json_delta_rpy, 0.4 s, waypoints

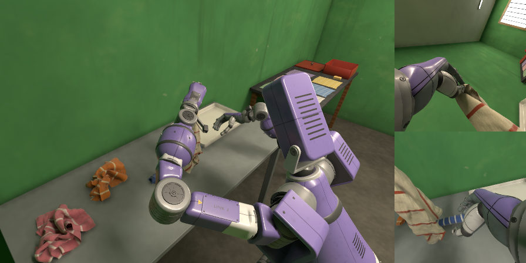R 555 -177 1055, 23 71 -67, 95 -31 0, 46, tips 15 16 124, 21 78 125, 4 77 125, -12 78 122. L 584 -28 1291, 66 -65 -39, 3 54 -84, 0, tips 15 -44 122, 21 -57 125, 4 -54 124, -12 -53 122. Base. Camera 5 653 1702, 53 -64 -56, -75 -66 5

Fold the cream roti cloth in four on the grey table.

{"right": {"position": {"x": 6.7, "y": 4.5, "z": 2.3}, "rotation": {"roll": 0.0, "pitch": 0.0, "yaw": 1.8}, "grip": 0.43, "thumb": {"thumb_x": 0.0, "thumb_y": 5.4, "thumb_z": 0.0}, "index": {"index_x": 0.0, "index_y": -2.6, "index_z": 0.0}, "middle": {"middle_x": 0.0, "middle_y": -2.2, "middle_z": 0.0}, "ring": {"ring_x": 0.0, "ring_y": -0.7, "ring_z": 0.0}}, "left": {"position": {"x": -2.5, "y": -1.0, "z": 0.2}, "rotation": {"roll": 10.3, "pitch": -8.5, "yaw": -8.0}, "thumb": {"thumb_x": 1.8, "thumb_y": -9.4, "thumb_z": -3.8}, "index": {"index_x": -0.5, "index_y": 8.2, "index_z": -3.0}, "middle": {"middle_x": 0.1, "middle_y": 1.0, "middle_z": -0.4}, "ring": {"ring_x": 0.0, "ring_y": 0.1, "ring_z": 0.0}}, "base": {"forward": 0.1, "left": 0.3, "turn_left": 0.0}}
